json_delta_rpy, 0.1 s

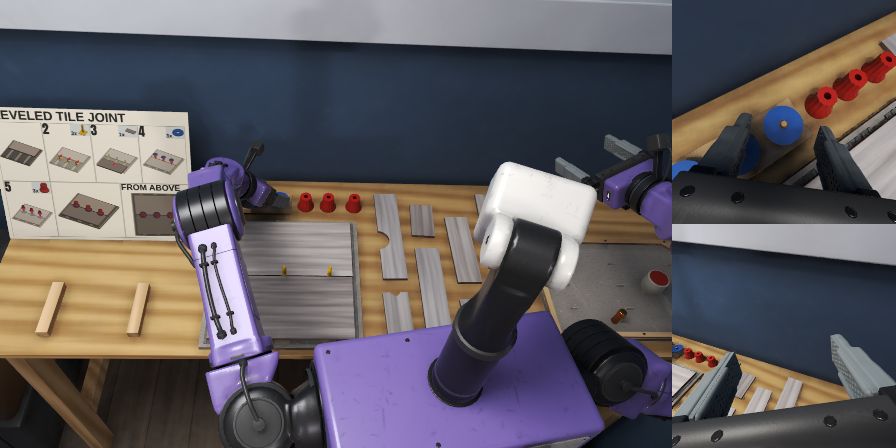R 415 -375 393, 94 16 -29, 22 -95 21, 94. L 694 165 63, 42 -51 -75, -77 -64 0, 67. Base. Camera -183 236 1048, 60 -16 -78, -19 -98 6

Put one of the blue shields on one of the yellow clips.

{"left": {"position": {"x": 4.4, "y": -5.8, "z": -8.3}, "rotation": {"roll": 0.3, "pitch": 0.1, "yaw": -0.1}, "grip": 0.63}}
